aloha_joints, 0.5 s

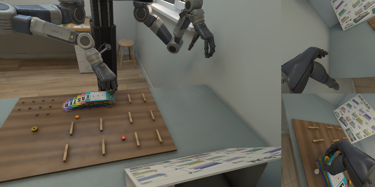R joints 57 91 -108 120 51 -49 53, 432 -144 871, 0 -2 -100, 90 44 -1, 26, tips 15 27 124, 23 68 125, 7 67 126, -10 40 66, -21 39 59. L joints 48 58 -30 106 38 -111 13, 495 336 1033, 4 1 -100, -99 -10 -4, 96, tips 15 12 123, 21 -106 124, 4 -106 125, -13 -107 122, -28 -104 102. Torso joints 528. Base. Camera 1000 -305 1311, -67 41 -62, 47 88 8
[0.844, 1.011, -0.525, 1.852, 0.657, -1.936, 0.229, 1.00, 0.015, 0.012, 0.123, 0.021, -0.106, 0.124, 0.004, -0.106, 0.125, -0.013, -0.107, 0.122, -0.028, -0.104, 0.102, 0.998, 1.581, -1.879, 2.099, 0.896, -0.853, 0.918, 0.27, 0.015, 0.027, 0.124, 0.023, 0.068, 0.125, 0.007, 0.067, 0.126, -0.010, 0.040, 0.066, -0.021, 0.039, 0.059, 0.528, 0.000, 0.000, 0.000]

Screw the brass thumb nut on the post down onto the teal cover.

[0.842, 1.015, -0.524, 1.851, 0.658, -1.939, 0.231, 1.00, 0.015, 0.012, 0.123, 0.021, -0.106, 0.124, 0.004, -0.106, 0.125, -0.013, -0.107, 0.122, -0.028, -0.104, 0.102, 1.032, 1.674, -1.915, 1.917, 1.691, -0.576, -0.230, 0.27, 0.015, 0.027, 0.124, 0.024, 0.068, 0.125, 0.007, 0.068, 0.126, -0.010, 0.040, 0.065, -0.021, 0.039, 0.060, 0.527, 0.000, 0.000, 0.000]
